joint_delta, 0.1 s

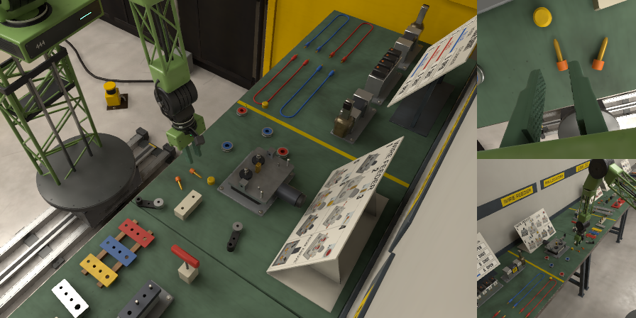R joints 7 54 117 7 -2 -6, 798 -89 79, 18 -3 -98, -14 -99 0, 27. Torso joints 870. Base. Camera 1310 -701 1040, -32 55 -77, 86 51 1

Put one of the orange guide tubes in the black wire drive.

R503501519520464528500 B500500500
